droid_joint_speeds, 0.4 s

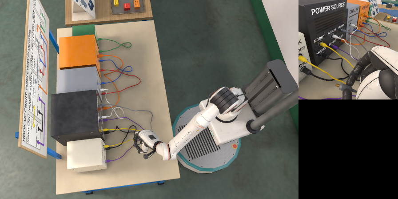R joints -18 28 114 128 -56 5, 662 20 125, 48 0 -88, 0 -100 0, 0, tips 25 51 154, 26 80 156, 9 64 89, -14 61 80, -31 59 72. Torso joints 584. Base. Camera 733 342 1683, -15 -35 -93, -94 33 3

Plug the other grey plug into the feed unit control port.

[0.46, -0.39, 0.40, -0.28, 0.24, -0.18, 1.00, 0.000, 0.000, 0.000, 0.000, 0.000, 0.000, 0.000, 0.000, 0.000, 0.000, 0.000, 0.000, 0.000, 0.000, 0.000, 0.000, 0.000, 0.000, 0.000]
